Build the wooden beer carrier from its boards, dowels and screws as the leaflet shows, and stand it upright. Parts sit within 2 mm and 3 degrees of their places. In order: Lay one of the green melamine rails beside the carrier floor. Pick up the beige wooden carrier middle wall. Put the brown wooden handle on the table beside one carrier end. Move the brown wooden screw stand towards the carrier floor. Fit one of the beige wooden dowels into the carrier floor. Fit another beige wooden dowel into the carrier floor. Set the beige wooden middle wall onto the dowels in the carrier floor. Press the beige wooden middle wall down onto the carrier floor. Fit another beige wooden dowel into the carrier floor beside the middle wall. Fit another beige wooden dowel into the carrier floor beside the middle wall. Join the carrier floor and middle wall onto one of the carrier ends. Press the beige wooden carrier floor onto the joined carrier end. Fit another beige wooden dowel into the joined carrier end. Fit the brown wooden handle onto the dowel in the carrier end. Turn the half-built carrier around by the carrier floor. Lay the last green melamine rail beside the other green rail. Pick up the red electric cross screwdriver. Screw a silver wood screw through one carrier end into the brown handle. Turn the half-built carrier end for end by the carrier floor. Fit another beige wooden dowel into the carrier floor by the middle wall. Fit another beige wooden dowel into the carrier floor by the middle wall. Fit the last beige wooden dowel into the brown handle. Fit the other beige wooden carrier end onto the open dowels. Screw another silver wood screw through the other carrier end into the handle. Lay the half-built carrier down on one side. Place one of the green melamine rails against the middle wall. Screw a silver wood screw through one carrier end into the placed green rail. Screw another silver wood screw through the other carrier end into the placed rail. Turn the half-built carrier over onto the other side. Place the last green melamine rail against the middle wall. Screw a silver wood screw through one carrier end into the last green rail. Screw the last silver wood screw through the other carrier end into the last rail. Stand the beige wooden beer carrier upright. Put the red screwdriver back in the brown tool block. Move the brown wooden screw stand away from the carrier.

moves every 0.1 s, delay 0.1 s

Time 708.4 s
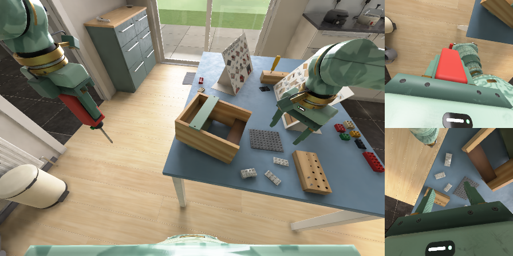C551 R571589317500600500445500583070e627530273 L432569317502600500596498474042e376521267 E500550

B506514447
B505512459
B503508471
B502504483
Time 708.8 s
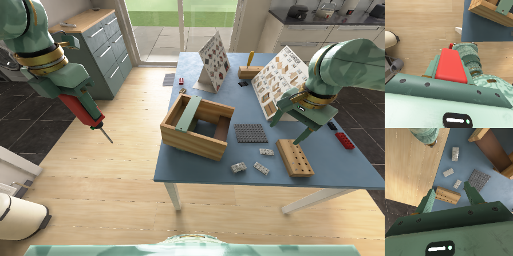C551 R571589317500600500445500583070e627530270 L432569317502600500596498474042e376521271 E500550

hold
hold
hold
hold
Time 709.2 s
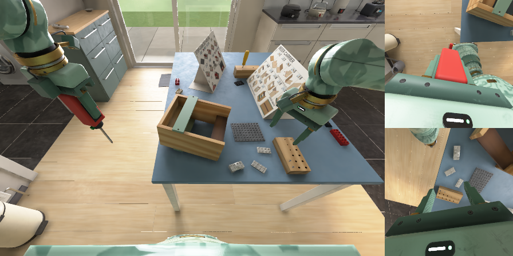C551 R571589317500600500445500583070e627530270 L432569317502600500596498474042e376521271 E500550

R509509499500504500460
R519519499500508500460
R529528499500511500467
R534534500500513500500
